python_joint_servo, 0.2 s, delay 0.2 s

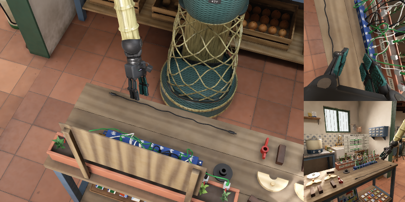R joints 145 22 0 125 -18 10 125, 709 -275 948, 52 21 -83, 74 -59 32, 44. Torso joints 642. Base. Camera 1556 -59 2308, -51 -10 -85, -18 98 0
arm.servo_j([2.528, 0.382, 0.003, 2.174, -0.321, 0.171, 2.189])
arm.gripper.move(0.044)
torso.move(0.642)
base.move(0.000, 0.000, 0.000)

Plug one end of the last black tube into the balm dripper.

arm.servo_j([2.592, 0.429, -0.077, 2.107, -0.425, -0.182, 2.041])
